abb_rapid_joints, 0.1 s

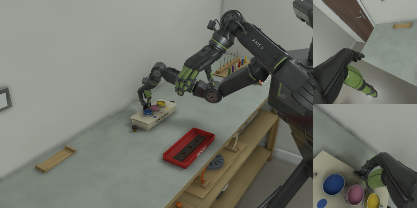R joints 36 33 22 65 3 -86 20, 496 -604 61, -9 16 -98, 57 -80 -18, 2, tips 15 36 125, 24 53 125, 6 53 124, -10 43 56, -22 42 51. L joints 114 19 -75 81 76 -99 60, 534 44 450, 0 0 -100, -100 0 0, 96, tips 15 12 123, 21 -106 124, 4 -106 125, -13 -107 122, -28 -104 102. Torso joints 450. Base. Camera 965 909 885, -29 -84 -46, -95 33 0
T_ROB_R: MoveAbsJ [35.7,33.2,22.1,65.4,3.1,-85.9,20.2], vmax, fine, tool0;
T_ROB_R: g_MoveTo 1.6;
T_ROB_R: Set_thumb [15.1,36.3,124.5];
T_ROB_R: Set_index [23.8,52.7,124.8];
T_ROB_R: Set_middle [6.3,53.2,123.8];
T_ROB_R: Set_ring [-10.2,42.7,55.6];
T_ROB_R: Set_little [-22.0,42.1,50.9];
T_ROB_L: MoveAbsJ [113.9,18.5,-74.7,80.8,75.8,-98.7,59.6], vmax, fine, tool0;
T_ROB_L: g_MoveTo 96.0;
T_ROB_L: Set_thumb [15.1,12.0,123.1];
T_ROB_L: Set_index [21.1,-105.7,124.2];
T_ROB_L: Set_middle [4.0,-106.2,125.3];
T_ROB_L: Set_ring [-12.5,-106.9,121.5];
T_ROB_L: Set_little [-28.1,-104.4,102.2];
Set_torso [449.7];
Set_base [0.0,0.0,0.0];

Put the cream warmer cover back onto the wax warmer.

T_ROB_R: MoveAbsJ [35.4,32.9,22.2,65.2,2.9,-85.4,20.7], vmax, fine, tool0;
T_ROB_R: g_MoveTo 0.0;
T_ROB_R: Set_thumb [22.3,81.2,97.5];
T_ROB_R: Set_index [17.3,28.8,110.8];
T_ROB_R: Set_middle [4.1,33.1,110.7];
T_ROB_R: Set_ring [-10.4,43.0,55.3];
T_ROB_R: Set_little [-21.6,42.1,50.9];
